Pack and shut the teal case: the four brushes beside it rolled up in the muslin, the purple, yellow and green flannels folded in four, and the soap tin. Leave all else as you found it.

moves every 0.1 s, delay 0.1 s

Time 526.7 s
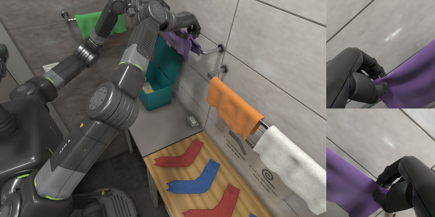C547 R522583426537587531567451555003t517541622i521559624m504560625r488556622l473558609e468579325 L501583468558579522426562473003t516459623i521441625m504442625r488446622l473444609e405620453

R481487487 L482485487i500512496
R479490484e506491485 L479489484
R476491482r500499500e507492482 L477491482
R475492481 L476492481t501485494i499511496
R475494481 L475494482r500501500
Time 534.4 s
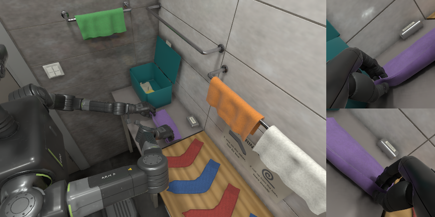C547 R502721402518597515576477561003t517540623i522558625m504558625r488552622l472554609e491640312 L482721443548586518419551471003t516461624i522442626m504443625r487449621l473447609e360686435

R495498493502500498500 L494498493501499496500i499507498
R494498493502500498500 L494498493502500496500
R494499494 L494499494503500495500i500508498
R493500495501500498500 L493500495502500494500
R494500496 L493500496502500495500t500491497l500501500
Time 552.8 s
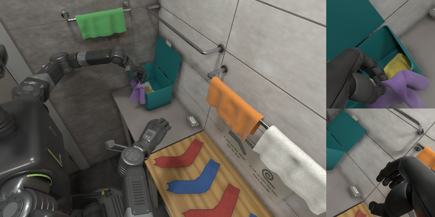C547 R493652360525582551536443574041t514519624i521575626m504575626r487576622l472577609e488617240 L466676471496600498411495455003t509461623i521444626m504442625r487450621l472448609e368638461

L512509510500501501500
L512509509500501502500
L511510508
L511510508500500501500
L510511508499500501500
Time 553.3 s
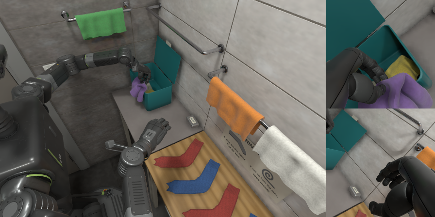C547 R493652360525582551536443574041t514519624i521575626m504575626r487576622l472577609e488617240 L472682476493600497411492456003t509461623i521444626m504442625r487450621l472448609e375641460

L510511508499500501500
L509510507500500501500
L507507505500499501500
L505504503
hold
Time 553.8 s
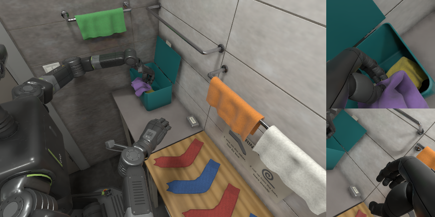C547 R493652360525582551536443574041t514519624i521575626m504575626r487576622l472577609e488617240 L476687479491599496411490455003t509461623i521444626m504442625r487450621l472448609e381643459

L500499499500500500500
hold
L499499499
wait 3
L500500500
L502503502
L505506504
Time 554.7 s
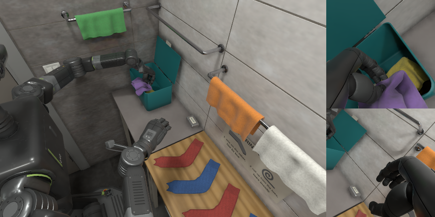C547 R493652360525582551536443574041t514519624i521575626m504575626r487576622l472577609e488617240 L477688480491599496411490455003t509461623i521444626m504442625r487450621l472448609e382643459

L507508504500501500500
L507509505
L507509504
L507508505
L508508505
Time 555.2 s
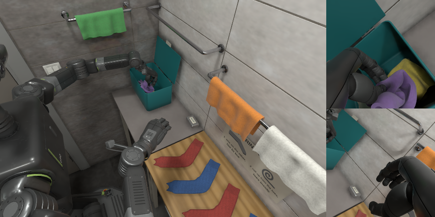C547 R493652360525582551536443574041t514519624i521575626m504575626r487576622l472577609e488617240 L481693482490599495411489456003t509461623i521444626m504442625r487450621l472448609e387645458

L508508506501500499500
L507508505501500498500
L507507505501500497500
L507507506502500497500
L508507506
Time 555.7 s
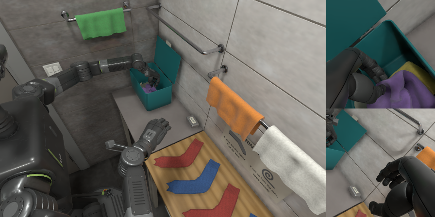C547 R493652360525582551536443574041t514519624i521575626m504575626r487576622l472577609e488617240 L485697486494600497410493456003t509461623i521444626m504442625r487450621l472448609e391647456

L508508505502499498500
L508508505502499497500
L507509505501500497500
L505506504501500497500
L504504503501500498500
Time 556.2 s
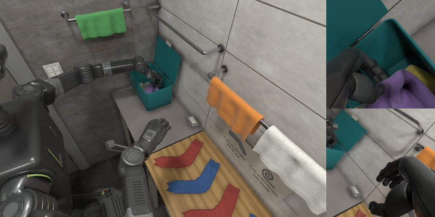C547 R493652360525582551536443574041t514519624i521575626m504575626r487576622l472577609e488617240 L489702489497600499410497456003t509461623i521444626m504442625r487450621l472448609e394650454

hold
hold
hold
hold
hold
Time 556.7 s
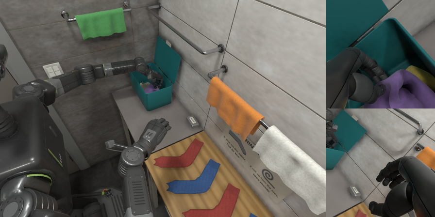C547 R493652360525582551536443574041t514519624i521575626m504575626r487576622l472577609e488617240 L490703489498600499410498456003t509461623i521444626m504442625r487450621l472448609e395650454

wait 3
L500500499500500499500
L500503500
L500505500501500499500
L500504500501500499500
L500502500
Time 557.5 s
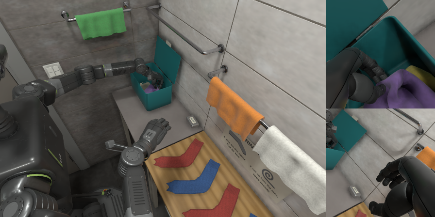C547 R493652360525582551536443574041t514519624i521575626m504575626r487576622l472577609e488617240 L490704489499600500410500456003t509461623i521444626m504442625r487450621l472448609e395651454

hold
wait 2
Lt508483494i500511496r500499500
Lt507490498i500507498m500504499r500497500l500497500
Lt506501501i500500499m500500499r500492500l500493500
Lt505504501i499498499m500499500r500492500l499493500
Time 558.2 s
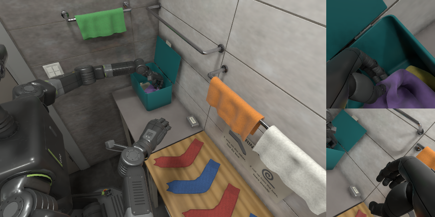C547 R493652360525582551536443574041t514519624i521575626m504575626r487576622l472577609e488617240 L490705490500600500410500456004t510461624i522443626m504442626r487448621l472446609e395651453

L499498499500499499500t506507501i499496499m500497500r500492500l500493500
Lt505506500i499497499m500496500l500494500
Lt504505500i500497500m500496500r500496500l501495500
L499498499t502505499i500496500m500497500r500496500l500495500
Lt500504500i500496500m500496500r500495500l500495500
